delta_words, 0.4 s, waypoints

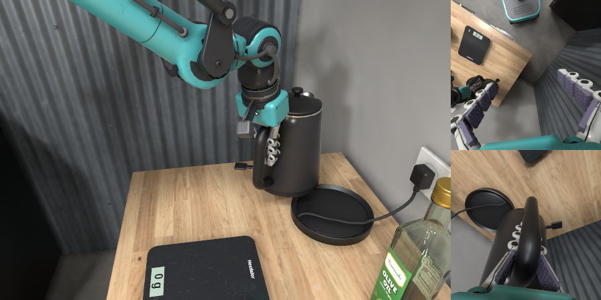R 82 371 551, 16 97 20, -78 0 63, 2. L -267 55 666, 0 100 0, -79 0 61, 116. Camera 531, -2 54 84, 100 3 0

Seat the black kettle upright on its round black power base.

R left 5 up 4 away 4 tipaway 2 tipright 1 close 2 L right 0 tipaway 0
